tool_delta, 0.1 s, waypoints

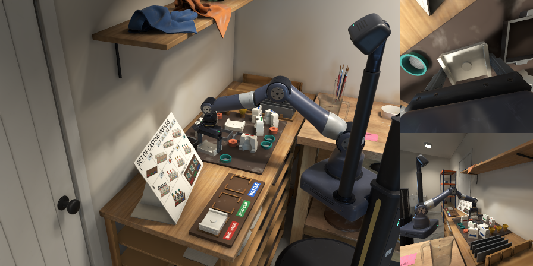R 38 1014 1625, 0 100 1, -82 -1 58, 98. Base. Camera 1050, 0 50 87, 100 1 0

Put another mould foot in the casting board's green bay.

R504495480500500500490 B501499500
